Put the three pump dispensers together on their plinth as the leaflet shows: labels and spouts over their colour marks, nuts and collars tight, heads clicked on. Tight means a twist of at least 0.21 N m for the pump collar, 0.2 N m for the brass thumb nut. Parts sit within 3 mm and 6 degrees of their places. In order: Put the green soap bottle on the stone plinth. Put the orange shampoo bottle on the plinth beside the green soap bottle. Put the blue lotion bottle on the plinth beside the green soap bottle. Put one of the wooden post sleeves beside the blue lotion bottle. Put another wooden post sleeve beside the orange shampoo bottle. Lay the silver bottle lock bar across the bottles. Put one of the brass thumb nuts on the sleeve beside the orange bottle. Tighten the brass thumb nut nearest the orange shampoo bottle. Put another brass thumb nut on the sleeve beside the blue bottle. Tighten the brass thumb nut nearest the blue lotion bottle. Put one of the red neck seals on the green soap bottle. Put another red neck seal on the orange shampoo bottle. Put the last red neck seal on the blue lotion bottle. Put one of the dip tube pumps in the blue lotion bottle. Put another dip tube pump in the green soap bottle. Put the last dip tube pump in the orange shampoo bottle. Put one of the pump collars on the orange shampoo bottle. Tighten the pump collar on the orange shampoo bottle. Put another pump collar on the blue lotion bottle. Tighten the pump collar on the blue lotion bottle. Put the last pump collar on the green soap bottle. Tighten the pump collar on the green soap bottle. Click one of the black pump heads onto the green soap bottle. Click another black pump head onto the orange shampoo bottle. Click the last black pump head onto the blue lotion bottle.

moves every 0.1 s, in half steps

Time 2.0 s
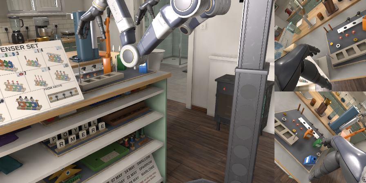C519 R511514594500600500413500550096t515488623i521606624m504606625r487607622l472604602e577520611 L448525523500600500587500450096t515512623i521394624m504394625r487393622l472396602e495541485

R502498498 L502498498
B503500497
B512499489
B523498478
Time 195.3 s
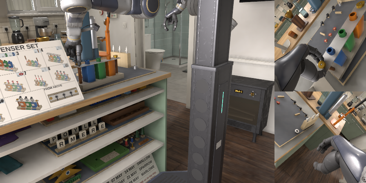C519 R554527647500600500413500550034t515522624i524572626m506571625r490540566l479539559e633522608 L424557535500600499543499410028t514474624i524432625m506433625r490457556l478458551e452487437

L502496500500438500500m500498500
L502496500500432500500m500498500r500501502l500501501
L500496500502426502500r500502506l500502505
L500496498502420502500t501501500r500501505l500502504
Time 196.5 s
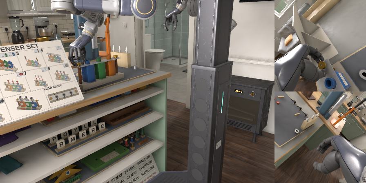C519 R554527648500600500413500550034t515522624i524572626m506571625r490540566l479539559e633522609 L424557535499600501565500576024t515473624i524434625m506434625r490460566l479461559e431487480

L502498498498452498500t500497500i500504500m500504500e500454546
Lt500497500
Lt500497500m500501500
L502500496500516500500m500503499e504478502
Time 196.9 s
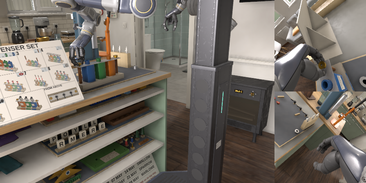C519 R554527647500600500413500550034t515522624i524572626m506571625r490540566l479539559e633522608 L424557535500600500556500583021t515472624i524436625m506436626r490460566l479461559e431481486

L502500498500552500500t501485496i499507498m500508497r500500498l500500498
L502500498500582498500t502475491i498512496m499512494r500500497e507494449
L502500496500592498500t501479493i498510497m499510496l501500497e509512423
L502500496502594500500t501481494i499510497r500500497e515522406
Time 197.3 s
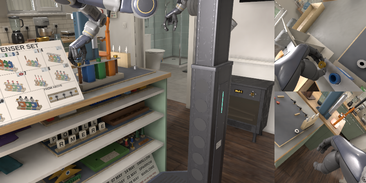C519 R554527648500600500413500550034t515522624i524572626m506571625r490540566l479539559e633522608 L424557535501600500589500545017t516470624i523437625m506438625r490460564l479461557e433479476

L500498496502594500500t500484495m500509497r500500497l501499498
L500498498502594500500t500485496i499509498m501507498l500500498
L502500498500596500500t499487496i499508498m501506498r500500497l500500498e547474409
L502500498500592500500t499488497i499507498m500505498l500500498e552480413
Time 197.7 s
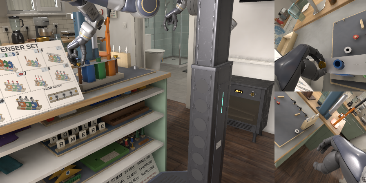C519 R554527647500600500413500550034t515522624i524572626m506571625r490540566l479539559e633522608 L424557535500600499595499467018t516470624i524437626m507438626r490460560l479460554e440477456

L502500498502582500500t498490497i499506498r500499497l500499498e549500423
L502500498502574500500t498492498i499505498m500504498l500499498
L502500496502566500500t499493498r500499498l500499498e531486469
L502500496502556498500i499504499r500499499e523498472
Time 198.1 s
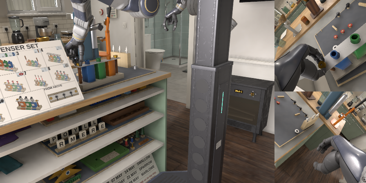C519 R554527648500600500413500550034t515522624i524572626m506571625r490540566l479539559e633522608 L424557535500600499565500424019t515470624i524437625m507437625r490459558l478459552e449474444

L502500498502552498500t500492498i499506499m500506498l500499499e514502483
L502500498502550498500t500490497i499507498m499507498r500499499
L502500498500550500500r500499499e503536486
L502500498500552500500e502588476
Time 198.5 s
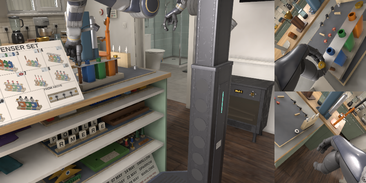C519 R554527648500600500413500550034t515522624i524572626m506571625r490540566l479539559e633522608 L424557535500600499532499405018t515471624i524437625m506438625r490458557l478458551e451477440

L502500498502556498500t500492498i499505498m500505498r499499499e502614478
L502500498502546498500t500493499i499504499m500504499e498596496
L504500498500524500500
Lt499491498i499506499
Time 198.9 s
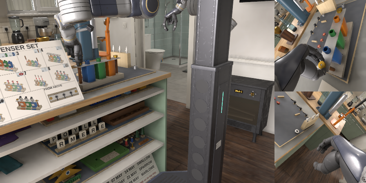C519 R554527647500600500413500550034t515522624i524572626m506571625r490540566l479539559e633522608 L424557535500600500506500400019t516471624i524437625m506438626r490458556l478458551e451496438

Lm500505498
Lr500499500
L502500498t500495499i500503499m500503499
Lt500499500i500500499m500501500r500501500
L502500498500488500500t500501500i500498500m500498500r500501500e500482500
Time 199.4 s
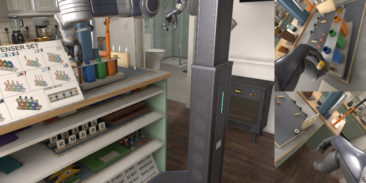C519 R554527648500600500413500550034t515522624i524572626m506571625r490540566l479539559e633522608 L424557535500600500506500400019t515471625i524436625m506437626r490457556l478458551e451496438

L502500498500466500500t500503500i500497500m500497500e504452496
L502500496498448500500t500504500i500496500m500496500
L502498498498442500500t500505500i500495500m500494500r500500502l500501501e497422512
L502498500500444502500t500503500m500494500r500500504l501502503
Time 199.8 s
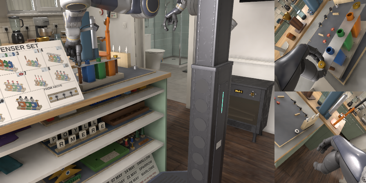C519 R554527647500600500413500550034t515522624i524572626m506571625r490540566l479539559e633522608 L424557535501600499538499408028t515475625i524432625m506433626r490458557l478458551e452483438

L502498500502444502500r500501503l501502506
L502498500502444500500m501499500r500501506l500500504
L500496498500438500500l500500503e479524516
L500496498500422500500m500502500r500501505l500500502
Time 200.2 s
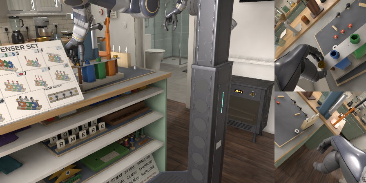C519 R554527647500600500413500550034t515522624i524572626m506571625r490540566l479539559e633522608 L424557535501600499573499432032t515477625i524430626m506429626r490459563l478460556e449482441

L500496500500410502500r500500502e449538557
L500496502500404502500r500500502l500500502e440532584
L500500502500400500500
L500502500500398500500l501500501e448534609
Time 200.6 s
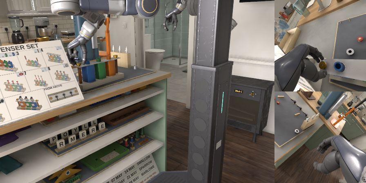C519 R554527648500600500413500550034t515522624i524572626m506571625r490540566l479539559e633522609 L424556535500600501599500486032t515477625i524430626m506430626r490460565l478460558e438490457

L502502498498398500500t500494500i500506500m500506500l501501501e456522611
L504502498496398498500t500489500i500511500e468480608
L504502498498408498500t500495500i500506500m500506500e481450596
L502500498498444500500t500498500i500506500m500506500e494454561
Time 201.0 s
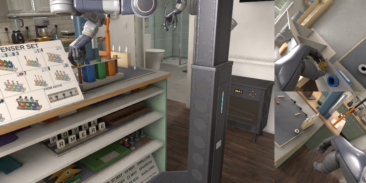C519 R554527648500600500413500550034t515522624i524572626m506571625r490540566l479539559e633522608 L424557535500600501582499558021t515471625i524436626m506435626r490460566l479461560e431488479

L502500498t502492497i499504498m500504498l500500499
Lt503481494i498509497m500508496r500500497l500500497e501488508
Lt504478493i498510496m500508495l501500497
Lr500500497
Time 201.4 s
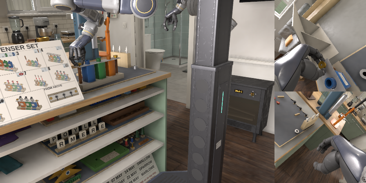C519 R554527648500600500413500550034t515522624i524572626m506571625r490540566l479539559e633522608 L424557535500600500571500570017t514470624i524437626m506438625r490460564l479461557e431484482

L502498498500506500500t504479493i498511496r500500497l501499497e502488502
L500498498500534500500e507472485
L500498496500562500500r500500497
L500498496500572500500i498512496r500500497l500500498
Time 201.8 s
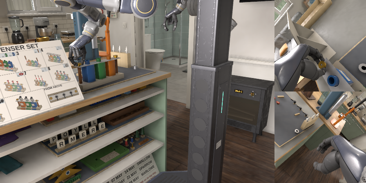C519 R554527648500600500413500550034t515522624i524572626m506571625r490540566l479539559e633522608 L424557535500600500586500551017t516469624i524437625m506439624r490460561l479460555e433479478

L500500496500574500500e515510426
L500498498502576500500
L500498498502576500500t499478492i497513495r500499498l500499498
L500498500500576500500t498479492
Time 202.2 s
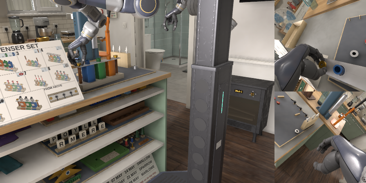C519 R554527647500600500413500550034t515522624i524572626m506571625r490540566l479539559e633522608 L424557535500600500600500504016t519469624i525437625m506440624r490460559l479460553e437479461

L502498500500574500500t497476490i497515495m500507497r500499498
L502498500502576500500t497473489i498517494m500509496r500499499l500499499e546476433
L502498500502570500500t495472488i498518494e541482446
L502498502502542500500r499499499
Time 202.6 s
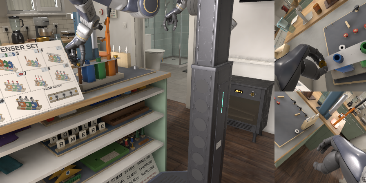C519 R554527647500600500413500550034t515522624i524572626m506571625r490540566l479539559e633522608 L424557534500600500584499446014t523467624i525436625m505441624r490458557l478458551e446476447

Lt492473489r499499499
hold
Lt490474489m500507497r500499500
L504498502500508500500
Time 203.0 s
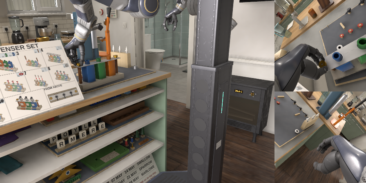C519 R554527647500600500413500550034t515522624i524572626m506571625r490540566l479539559e633522608 L424557535500600500581500441014t522468624i525437625m505441624r490458556l478458551e447476445

L504498502500530500500t489475489i497516494m501506497e513502485
L504500502500550500500t489476490m501506498e518496480
L504500502500556500500e515492485
L506498501500554500500t487477490m501505498e511500487
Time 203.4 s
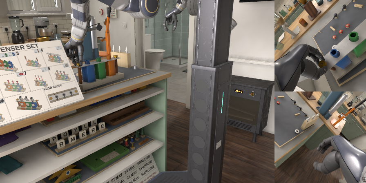C519 R554527647500600500413500550034t515522624i524572626m506571625r490540566l479539559e633522608 L424557534500600500560500420014t522468624i525436625m505441624r490457556l478458551e450475442

L506498501500538500500
L506498503t486477490
Lt498481493m501502499
Lt508489498i496518494m500502500
